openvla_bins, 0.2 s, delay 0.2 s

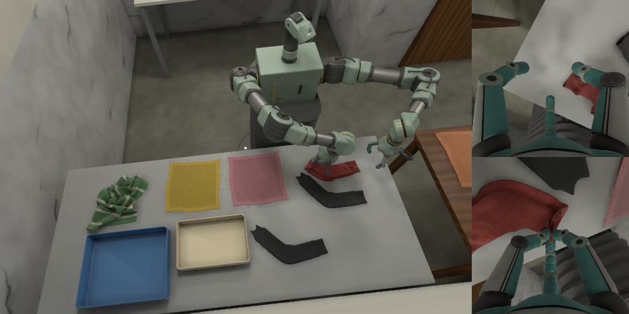R 386 14 1295, -17 29 94, -71 -70 8, 2, tips 0 -8 147, 7 6 148, -8 5 148. L 657 2 1258, 6 47 88, -29 85 -44, 77, tips 0 47 147, 40 -23 146, -40 -23 147. Base. Camera 2029, -5 -48 -88

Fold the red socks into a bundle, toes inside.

132 135 134 130 125 129 69 128 128 128 128 128 128 128 128 128 128 128 128 128 128 128 140 128 128 128 128 128 128 128 128 128 128 128 128
